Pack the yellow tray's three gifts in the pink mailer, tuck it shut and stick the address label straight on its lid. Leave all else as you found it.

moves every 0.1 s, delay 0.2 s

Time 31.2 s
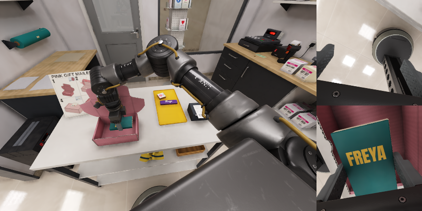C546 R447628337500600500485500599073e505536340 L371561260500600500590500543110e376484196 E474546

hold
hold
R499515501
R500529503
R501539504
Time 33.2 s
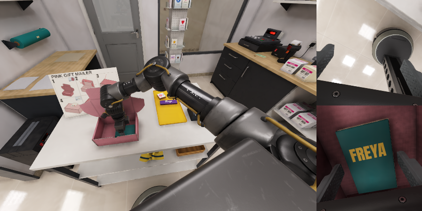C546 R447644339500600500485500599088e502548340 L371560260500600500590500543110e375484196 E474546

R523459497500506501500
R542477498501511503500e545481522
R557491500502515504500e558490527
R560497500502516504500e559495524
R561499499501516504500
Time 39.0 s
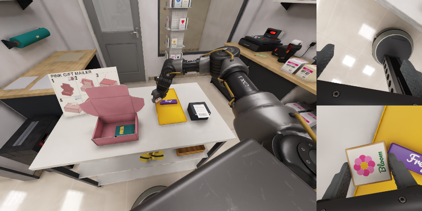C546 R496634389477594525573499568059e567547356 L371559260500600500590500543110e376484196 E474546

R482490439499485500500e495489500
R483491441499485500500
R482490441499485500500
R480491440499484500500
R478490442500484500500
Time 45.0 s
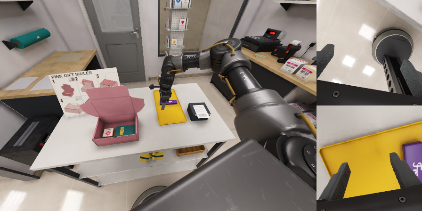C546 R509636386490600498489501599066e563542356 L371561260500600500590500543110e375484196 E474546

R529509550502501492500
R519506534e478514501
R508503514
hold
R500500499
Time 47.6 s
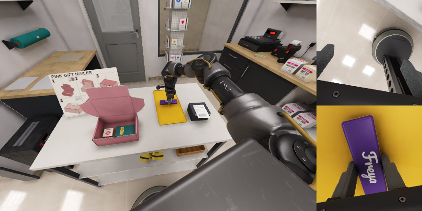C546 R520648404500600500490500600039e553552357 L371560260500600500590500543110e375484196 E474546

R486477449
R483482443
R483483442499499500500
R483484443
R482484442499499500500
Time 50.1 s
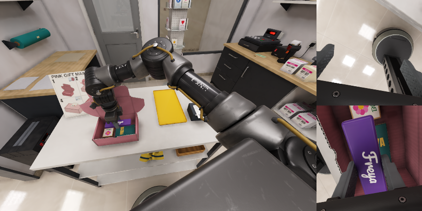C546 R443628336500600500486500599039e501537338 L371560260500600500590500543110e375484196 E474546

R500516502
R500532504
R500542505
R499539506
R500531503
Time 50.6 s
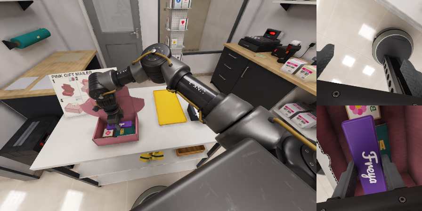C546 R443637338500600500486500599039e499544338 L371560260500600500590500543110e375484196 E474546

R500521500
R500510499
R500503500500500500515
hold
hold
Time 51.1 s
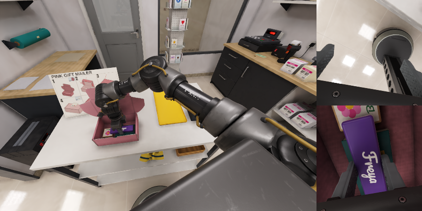C546 R443647338500600500485500599039e498551338 L371560260500600500590500543110e375484196 E474546

hold
R501496500
R501479498
R501459497500500500482
R503447496500500501500
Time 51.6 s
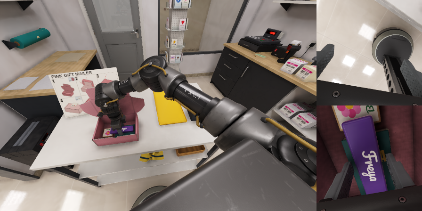C546 R443644338500600500486500599054e499549338 L371560260500600500590500543110e375484196 E474546

R508446497500500502500
R521453499499500504500e534464515
R533460501499500506500
R541464502498499508500
R543466502498499509500
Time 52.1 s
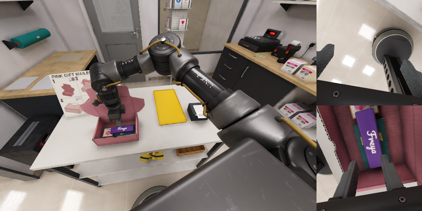C546 R450621337495600500486499599036e512532344 L371561260500600500590500543110e376484197 E474546

R542466502498500509500
R542465503498500509500
R539466508498499510500
R536468517498499511500
R524478532497499511500
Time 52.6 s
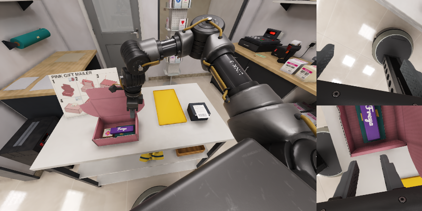C546 R470604339479598498485499599036e544524352 L371561260500600500590500543110e375484196 E474546

R512487545497500510500
R500495553498500510500
R494498552499500509500e513510502
R495500535
R498500515500500502500
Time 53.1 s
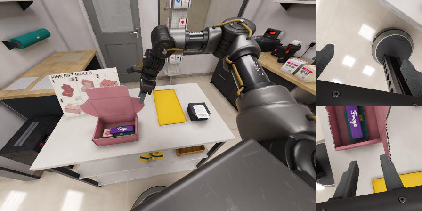C546 R475597359462592494484500599036e563527353 L371561260500600500590500543110e375484196 E474546

hold
hold
hold
hold
L499500500
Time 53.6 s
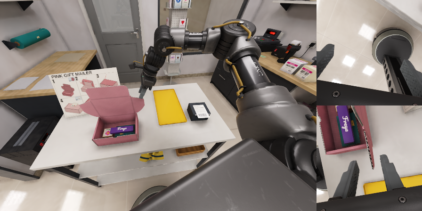C546 R475597363460591494484500599036e563528353 L371560260500600500590500543110e375484196 E474546

L497499499501501499500
L495499497503503498500
L493499496504504497500
L491499495505505497500
L489499495506506497500e496507483
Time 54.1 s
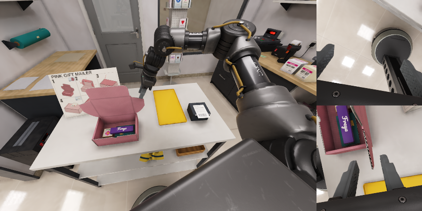C546 R475597363460591494484500599036e563528353 L369560259502600503592497540110e374486193 E474546

L487500494507507496500e496509481
L486500493508509495500
L485501492509510495500
L483502492511511496500
L481504492513512496500e490523474
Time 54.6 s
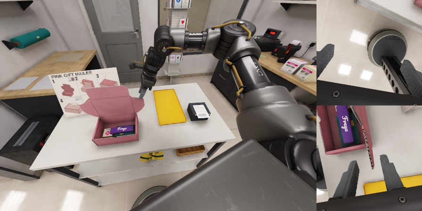C546 R475597363460591494484500599036e563528353 L363560256511598514595485526110e370492183 E474546

L481506492514514496500e490526473
L481509493516516496500e489530475
L482512494517517497500
L481515496519518498500
L482518498520519500500
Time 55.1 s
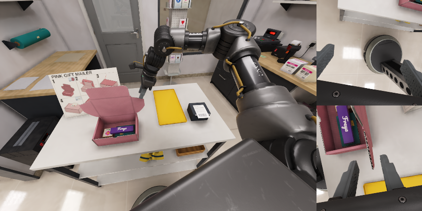C546 R475597363460591494484500599036e563528353 L354563253524591534597475497110e365506171 E474546

L483521501521520501500
L485523506523522502500
L488525511524523504500
L491528516525523505500e484550501
L494530521526523507500e484551507
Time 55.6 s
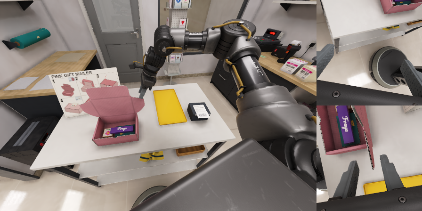C546 R475597363460591494484500599036e563528353 L346574254539574554588486455110e358528164 E474546

L498531527528524509500e484552514
L501530533529524511500e485549521
L506528539529524512500e485546528
L510527545530524514500e486542535
L515524550531524516500e488536540
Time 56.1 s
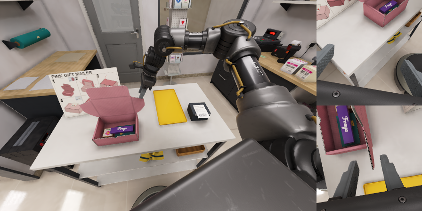C546 R475597363460592494484500599036e563527353 L345589268555552565562526426110e350553172 E474546

L519521553531524518500e489530546
L523517555531524519500e491524551
L526513556532524521500e492518555
L529509557532524522500e496511557
L532505557532524523500e498503559
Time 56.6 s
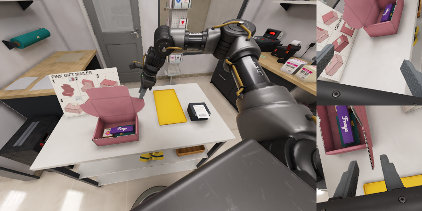C546 R475597363460592494484500599036e563528353 L355598294569536562516576437110e345567196 E474546

L533502556532524524500
L534498554532524525500
L533496550531524526500
L532493546531524527500
L530493542530524527500
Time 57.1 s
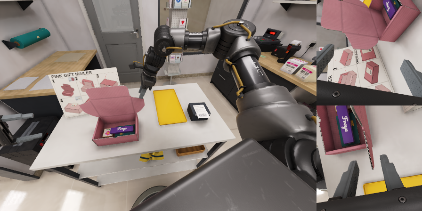C546 R475597363460592494484500599036e563528353 L371599320579536550464593491110e346565226 E474546

L528494537528525526500
L525496530525525526500
L521497524523525525500
L516501517520524525500
L510504511516524524500e521471534
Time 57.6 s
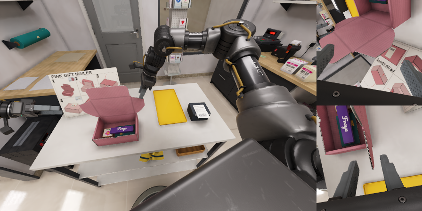C546 R475597363460592494484500599036e563528353 L384597337578551535438560551110e354550250 E474546

L504505505513524522500e523472531
L499505501511523521500e523473526
L495505498509521520500e521474520
L492502497507519518500e520476518
L489500495505518516500e520478517
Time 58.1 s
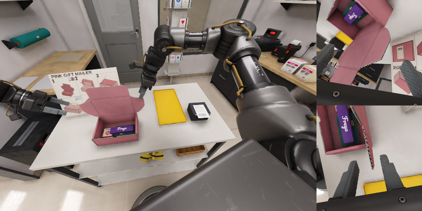C546 R475597363460592494484500599036e563527353 L386599340567572520450523584110e365537263 E474546

L487497495504517515500e520479516
L487495496503515514500e518481513
L487494497503513513500e516483510
L488493497503512511500e514486508
L489492497502510509500e513487507
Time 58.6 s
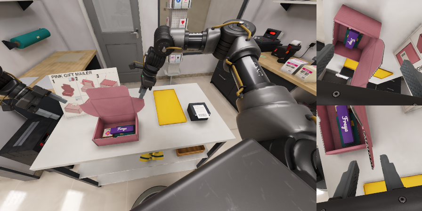C546 R475597363460592494484500599036e563528353 L380598338551585510471506596110e373527270 E474546

L490492497501508508500e511489506
L492493498501507506500
L495495499501505505500
L497497499
L498499499500501502500
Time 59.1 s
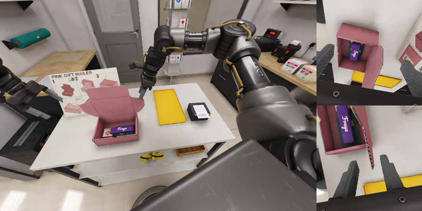C546 R475597363460592494484500599036e563528353 L375595337541591506485500599110e378522272 E474546

hold
L500500500
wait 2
L518502512500500499496
L537505525
L549507533500501500500
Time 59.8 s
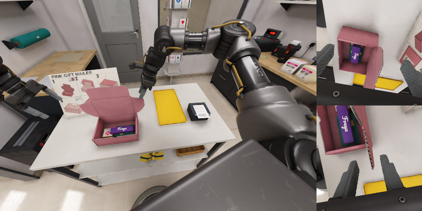C546 R475597363460592494484500599036e563528353 L375594338540592506485500599110e379522273 E474546

R501502501 L548508533
R496510499 L537513524501500500496
R491519497 L526520513
R487525496 L515525505501500499496e499518505
R487524498500500500496 L511526502e497519504
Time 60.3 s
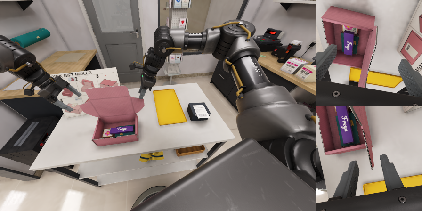C546 R474600363460591493484500599036e560530354 L395599351540591506486500599102e388527282 E474546

R492516499 L507518501500500500496
R498507500
R501500499501500501496 L502500500500500500496
hold
R499499499500500500496 L499499499500500500496
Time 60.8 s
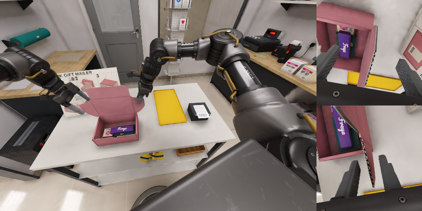C546 R470607362460591493484500599028e558534355 L400607352541591506486500599090e388532283 E474546

hold
R499500501500500500496 L500500500500500500496
R501500500
R501500499500500500496 L501500499500500500496
hold
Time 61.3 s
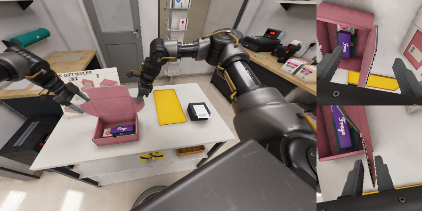C546 R470607362460591494484500599020e559534355 L400607352541591506486500599082e388532283 E474546

R500500500500500500496 L499500500500500500496
hold
R500500500500500500497 L500500500500500500496
hold
R500499499500500500497 L501499500500500500496
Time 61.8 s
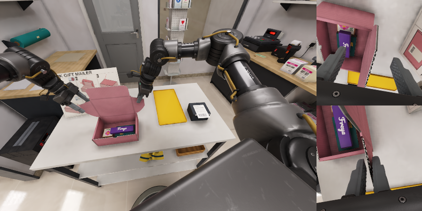C546 R470607362460591494484500599007e559534355 L400607352541591506486500599070e388532284 E474546

L500499500
L500500500500500500496
hold
R500499500500500500497 L500500499500500500496
hold
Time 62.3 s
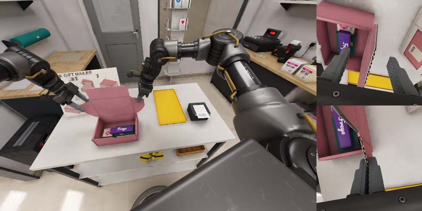C546 R470607362460591494484500599002e558534355 L400607352541591506486500599062e388532284 E474546

L500499500501500500496
R500500500500500500506 L500500500
L500500500500500500496
hold
L500500500500500500496
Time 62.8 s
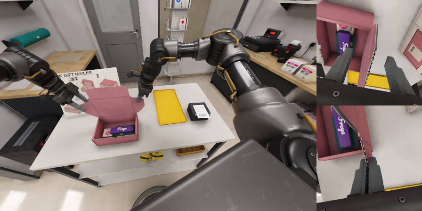C546 R470607362460591494484500599002e558534355 L400607352541591506486499599050e388532283 E474546

hold
L500500499500500500496
hold
L500499500500500500496
hold
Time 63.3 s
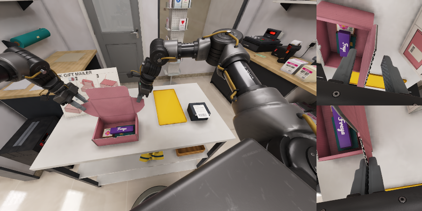C546 R470607362460591494484500599002e558534355 L400607352541591506486500599042e388532283 E474546

L500500500500500500496
L500500499
L500500499500500500496
hold
L500500500500500500496
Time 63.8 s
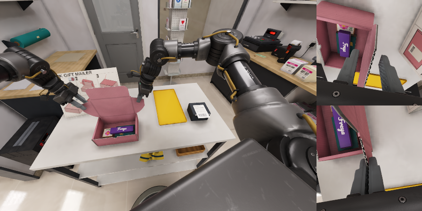C546 R470607362460591494484500599002e558534355 L400607352541591506486500599030e388532283 E474546

hold
L500500500500500500496
hold
L500499499500500500496
hold
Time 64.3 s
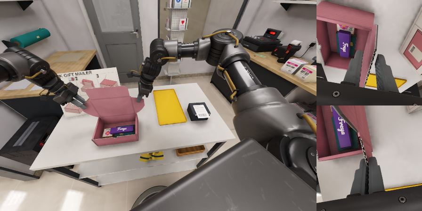C546 R470607362460591494484500599002e558534355 L400607352541591506486500599022e388532283 E474546

L500500500500500500496
hold
L500500500500500500496
hold
L500499499500500500497
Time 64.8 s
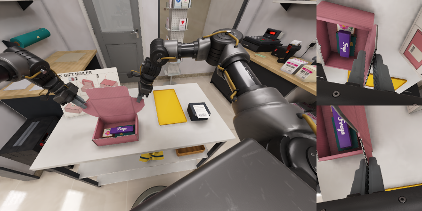C546 R470607362460591494484500599002e558534355 L400607352541591506486500599010e388532283 E474546

hold
L500500500500500500497
hold
hold
R500499499500501500500 L500500499500498500500
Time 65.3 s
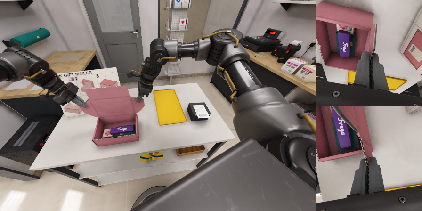C546 R470607362460591494484500599002e558534355 L400607352541591506486500599002e388532283 E474546

R500499497500510500500 L501501497500490500500
R500499494500520500500 L502501494499480500506
R499499491500526500500 L503501492499475500500
R498499491499527500500 L504501492500473500500
R497500492499527500500 L505500493500473500500
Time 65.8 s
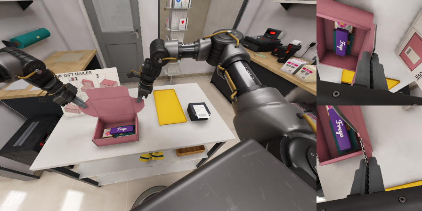C546 R470607361460591501501499600002e559534355 L400607351539591513469500595002e378533277 E474546

R497500492499528500500 L506500493500472499500
R496500492500528500500e480491498 L506500494500473499500
R495500492500527500500e476490497 L507500494500473499500
R494500492500527500500e470488495 L507500494500473499500
R494500492500527500500e468488494 L508500494501473499500
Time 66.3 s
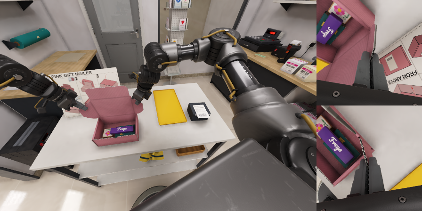C546 R469607357464591519546500589002e552532354 L402607347529591529430499571002e367537267 E474546

R493500492501527500500e463481490 L509501495501474499500
R493500492501527501500e459473484 L509501495502474499500
R493501491501527501500e456472480 L509501495502474499500
R492501491502527501500e455475478 L510502494502474500500
R492502490503527501500e453476474 L510503494503474499500
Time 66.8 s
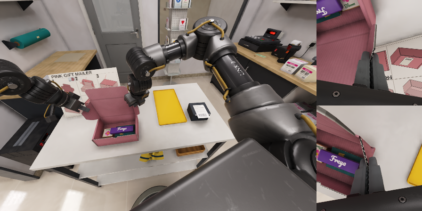C546 R467608354476590535581499559002e534522349 L406607345513590541405499532002e365539265 E474546

R493503489504526502500e451477469 L511504492505474499500
R494506485508524504500e449484466 L511508488508476498500
R495511480512521505500e443490461 L511512483512480499500
R499520474517512505500e434502454 L508521476517489500500
R502525471519504504500e429509443 L506526473520498502500
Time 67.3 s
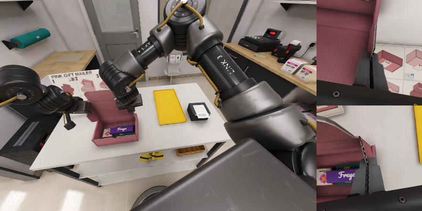C546 R464609348491585551598500518002e509512333 L410609341493585552401500488002e368540268 E474546

R502520478514499502506e448511455 L504521479514502501500
R501510490e477506478 L502511491505502500521
Re496501496
R502502502
hold
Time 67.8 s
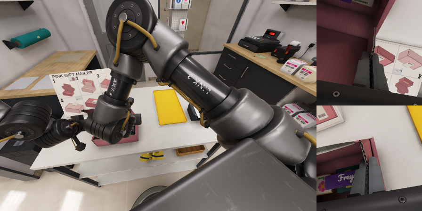C546 R465616340491571570599501512002e490515318 L413616332490570570401502484012e364549264 E474546

L499499498498500500540
L499489488495503500540
L500480480492507500540
L497484483499515501540
L492496492508523502533
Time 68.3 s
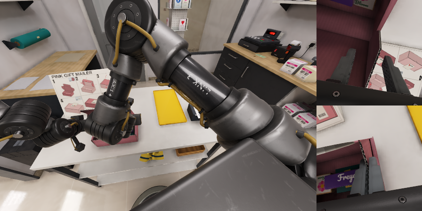C546 R464616339490572569599501512002e489515317 L413614329492574567401501486059e362544262 E474546

L486506498514526502500
L484506500517527502500
L485505500518528503500
L489503501519530504500e488533438
L491503503520532504500e494521455
